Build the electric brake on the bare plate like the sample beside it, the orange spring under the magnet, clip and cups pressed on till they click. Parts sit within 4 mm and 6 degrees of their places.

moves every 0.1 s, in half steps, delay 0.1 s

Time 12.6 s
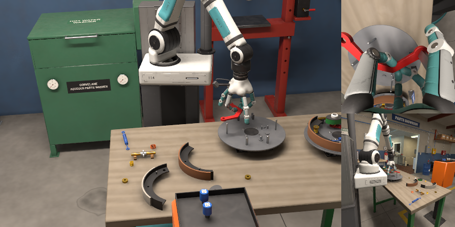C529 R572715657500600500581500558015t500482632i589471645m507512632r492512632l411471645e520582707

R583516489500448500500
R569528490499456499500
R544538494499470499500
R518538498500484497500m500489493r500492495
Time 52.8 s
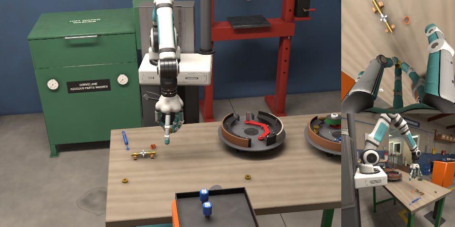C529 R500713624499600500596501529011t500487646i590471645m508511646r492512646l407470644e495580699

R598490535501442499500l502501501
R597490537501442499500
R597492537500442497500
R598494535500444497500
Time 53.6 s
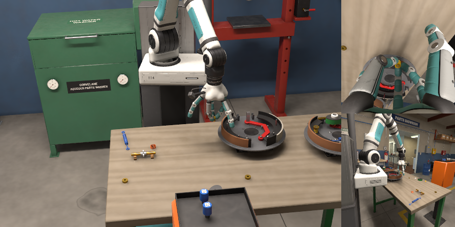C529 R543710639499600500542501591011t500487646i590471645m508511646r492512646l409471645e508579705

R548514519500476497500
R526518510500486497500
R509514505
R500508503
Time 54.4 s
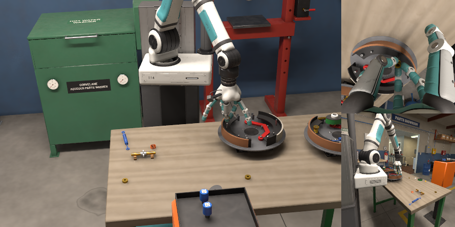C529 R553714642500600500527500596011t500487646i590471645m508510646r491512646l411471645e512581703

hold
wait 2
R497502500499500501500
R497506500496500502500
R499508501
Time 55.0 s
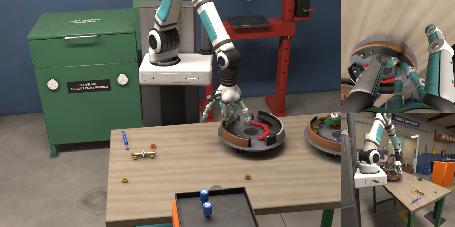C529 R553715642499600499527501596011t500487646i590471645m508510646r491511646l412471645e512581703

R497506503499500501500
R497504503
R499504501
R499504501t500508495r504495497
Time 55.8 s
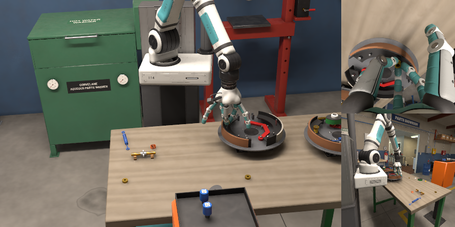C529 R553719642498600498527502596011t500487646i590471645m508510646r491512646l411471645e514582701

R499518501
R499514501
R497512503
R497506503
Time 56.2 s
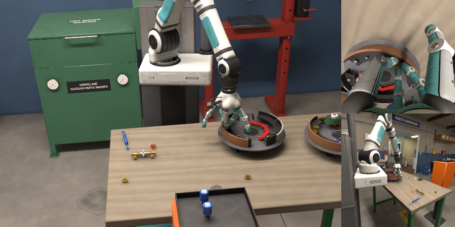C529 R553723642498600498527502596011t500487646i590471645m508510646r491512646l411471645e515584699

R499504501
hold
hold
R497500503t500506497m498495498r503497498
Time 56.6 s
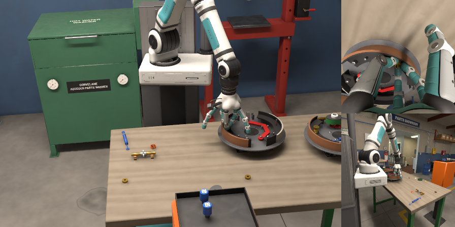C529 R553724642499600498527502596011t500487646i590471645m507510646r491512646l411471645e515584698

R497498503t500502499m499498499r501499499
Rt500499500m500501500r500501500
hold
Rt500499500m501501500r499501500
Rt500499500
Rt500496500i503499499m503503500r498502500l497499499
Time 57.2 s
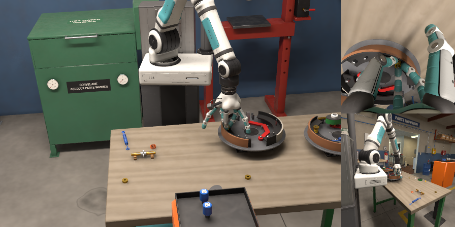C529 R553724642498600498527502596013t500486646i590471645m508512646r491513647l411471645e515584698

R499494501t500496500m503503500r498502500
R499484501t500495500m504504500
R496474499m502502500r500501500
R489466485t500499500i507498496l493498496
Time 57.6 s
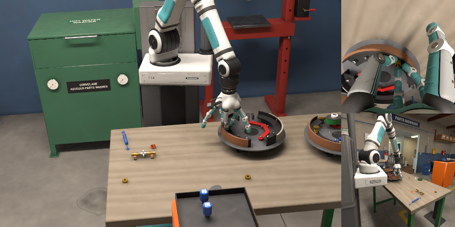C529 R553722642498600498527502596021t500481646i593470644m511515646r489515646l409470644e514583700

R483466463i513496492l487496492
R470478432i513496492l485495490
R457492407i512496491l486496490
R453498395i508497493l491497493
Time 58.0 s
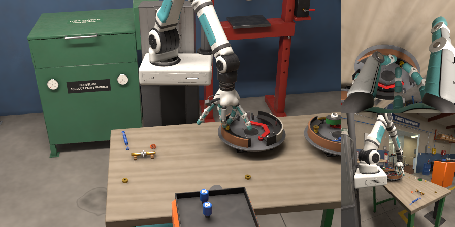C529 R548716631499600498527502596022t500481646i605466636m511515646r489515646l396466636e512584695

R451498393l494498495
R453498395500500500500
R451498396i504499496l498499498
R451498396499502499500
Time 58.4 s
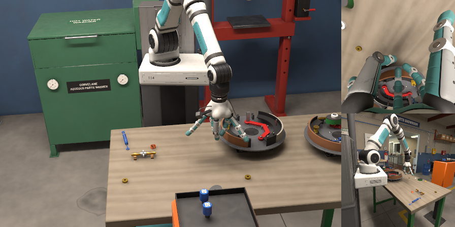C529 R538716608499600499527501596022t500481646i609465633m511515646r489515646l389464630e509592682

R453496395
R454496396
R453498397500500500500
R451498396
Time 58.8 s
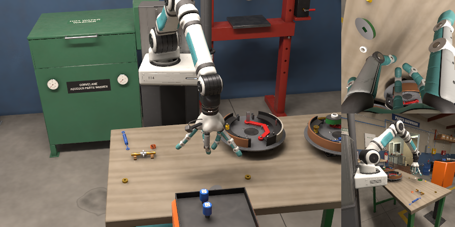C529 R528716585499600500528501596022t500481646i609465633m511515646r489515646l388463629e506604669

R453498397
R457498404
R460500410499502499500
R464520424
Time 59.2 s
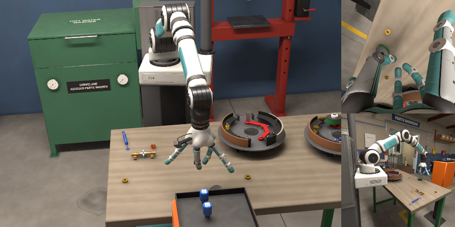C529 R518716563500600500528500596022t500481646i609465633m511515646r489515646l388463629e502621656

R473548440
R484560464
R492554485
R497536497
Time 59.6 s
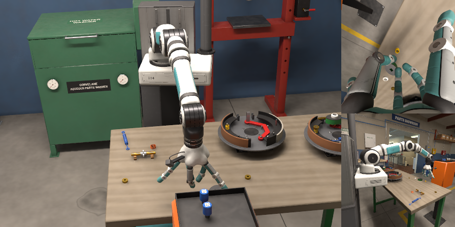C529 R514727551500600501529499596022t500481646i609465633m511515646r489515646l388463629e501639649

R497520503
R497508503
R499502501
hold
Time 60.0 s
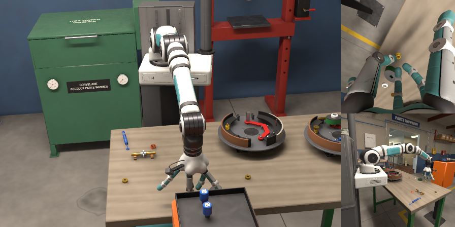C529 R513731551500600500529500596022t500481646i609465633m511515646r489515646l388463629e501641649

hold
Rt500499500m501501500r499501500
R497504503t500497500m501502500r498502500
R497512503
R497522503
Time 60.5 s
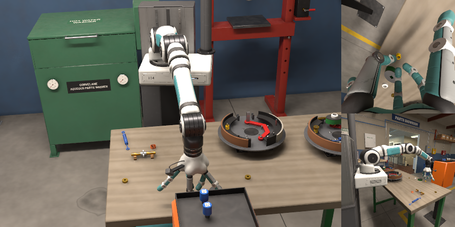C529 R513732551500600500529500596025t500479646i609465633m512516646r488516646l388463629e501641649

R499528501
R499528501
R497522503
R497516503
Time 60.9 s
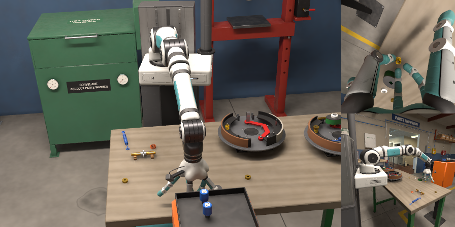C529 R513738551500600500529500596027t500478646i609465633m512517646r487517646l388463629e501645648

R497510503
hold
R499500501
hold
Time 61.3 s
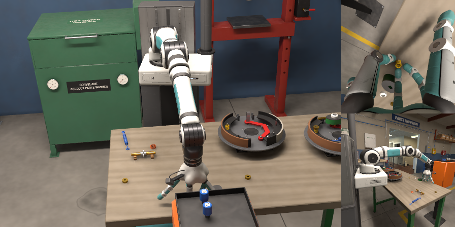C529 R513741551500600500529500596027t500478646i609465633m512517646r487517646l388463629e501647648

hold
R499498504
hold
hold
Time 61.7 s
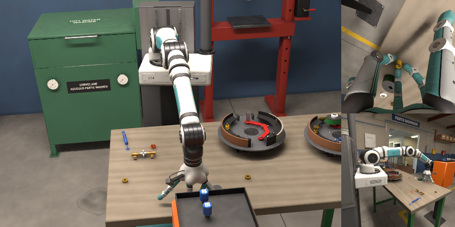C529 R513741551500600500529500596027t500478646i609465633m512517646r487517646l388463629e501647648

Rm500499500r501499500
Rt500504500m498497500r503496500
hold
Rm498497500r503496500
Rt500504501m497496500r503496500
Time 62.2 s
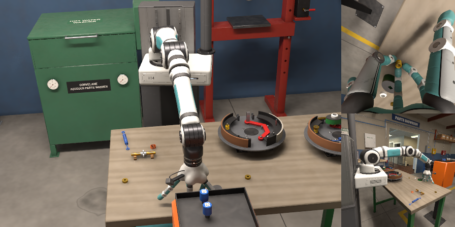C529 R513741551500600500529500596019t500482646i609465633m511515646r490514647l388463629e501647648

Rr503496500
Rt500504500m497496500r503496500
Rt500505500m497496500r503495500
Rt500501500m498498500r501499500
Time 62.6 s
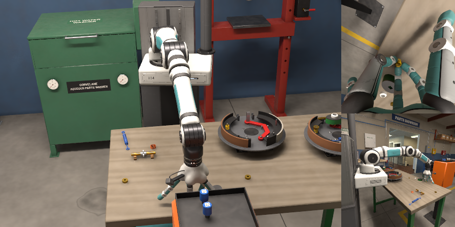C529 R513741551500600500529500596012t500485647i609465633m508511647r492510648l388463629e501647648

Rt500504498m498498498r502497498l501500501
Rt500507495i501499499m497495496r504495495l504502504
Rt500510494i497501502m496494495r506493494l506502505
R497496503t500509495i495501504r505494495l506502505
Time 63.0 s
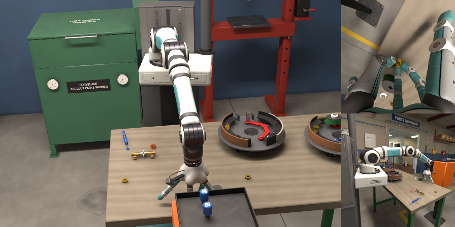C529 R513741551500600500529500596010t500486646i608465634m508511646r493509646l391464632e501647648

R497486503i494502504l506502505
R499474504i497501503l506502505
R505454510500498500500i498501501l506502504
R515436519500494500500l506502504
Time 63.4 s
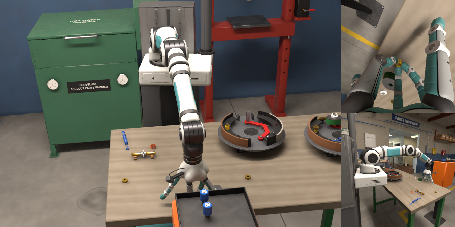C529 R514736551500600500529500596010t500486646i600468640m508511646r493509646l398467638e501642648

R534422539500490500500i498501501l506502504
R554422560500488500500i495502503l507502504
R567432575500486500500i494502503l507502504
R575448584500484500500
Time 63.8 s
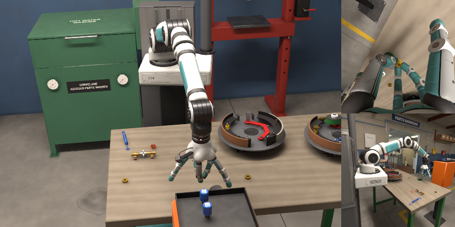C529 R524721562500600499520501598010t500486646i596469642m508511646r493509646l406469642e506621657

R578460587501482501500i496501502m495494496l505502502
R578468587503480500500i495501502
R579474588501480499500
R581478590501480499500
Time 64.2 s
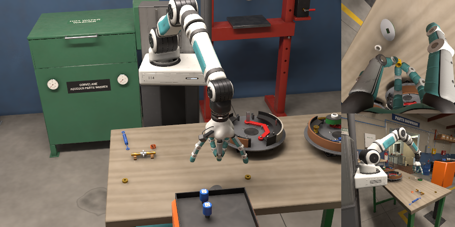C529 R542714581500600499506501600010t500486646i590471644m508511646r493509646l411471645e513606669

R582482591500480500500
R581484590500480500500
R581488590501480499500
R581490590501480499500
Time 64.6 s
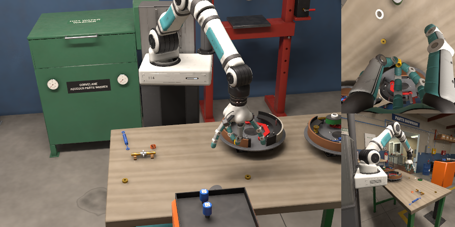C529 R560711600500600499491501600010t500486646i589471645m508511646r493509646l411471645e519598680

R582492591500480500500
R582494591500480500500
R582496591501480499500
R581496590501480499500
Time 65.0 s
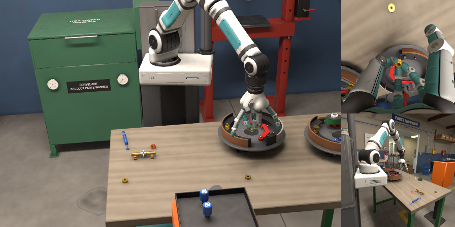C529 R578710619500600499476501597010t500486646i589471645m508511646r493509646l411471645e525593689

R582496588501482499500
R581498590501484499500
R576498583500486500500
R566500573500486500500
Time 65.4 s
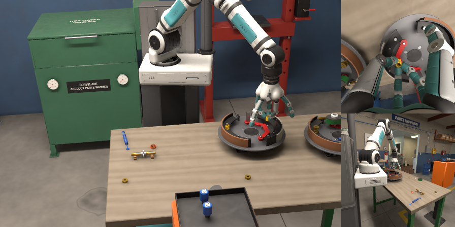C529 R596710638500600499464501593010t500486646i589471645m508511646r493509646l411471645e532592697

R548510554501490499500r505495496l500500501
R530518535501494499500
R512516516
R503510506
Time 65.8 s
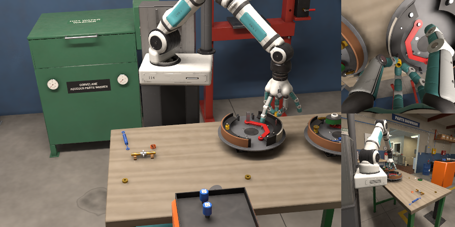C529 R604713646500600499459500591010t500486646i589471645m508511646r493510646l410471645e536594699

R499504501
hold
hold
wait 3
R499502504497500500500
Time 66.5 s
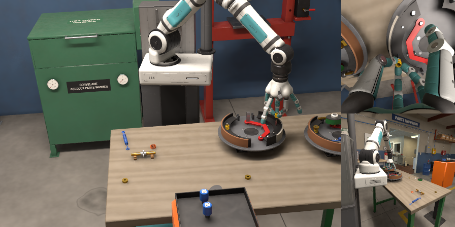C529 R604714646500600500459500591010t500486646i589471645m508511646r493510646l411471645e536594699

R500506506493500502500
R500508506
R499508504
R496506502
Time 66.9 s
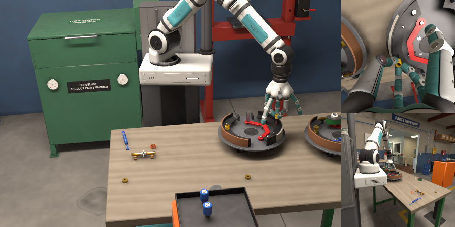C529 R604716647499600497459503591010t500486646i589471645m508511646r493510646l411471645e537595699

R497506500
R497504500
R497506503
R497512503
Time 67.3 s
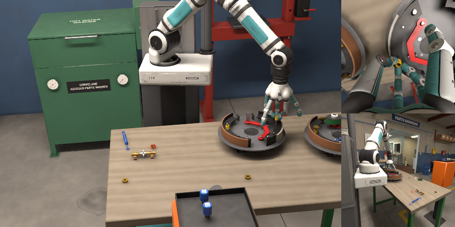C529 R604717646499600497459503591010t500486646i589471645m508511646r493510646l411471645e538595699

R499520501
R499520501
R499516501
R497512503
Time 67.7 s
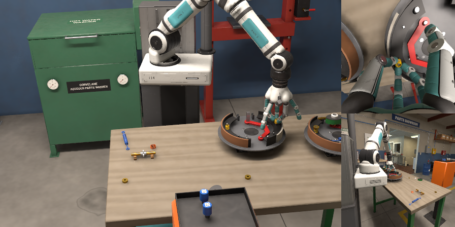C529 R604722646499600497459503591010t500486646i589471645m508511646r493510646l411471645e539597698

R499510501
R499506501
R499504501
Rr504495497l500500499
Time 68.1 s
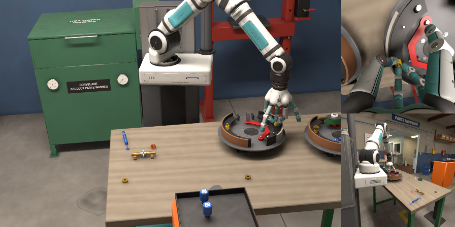C529 R604724646499600497459503591010t500486646i589471645m508511646r494510646l411471645e540598697

hold
hold
R499500501t500504498m497497498r502497499l499500500
Rt500499500m500499500r500499500l500500501
R499498501m500501500r500501500
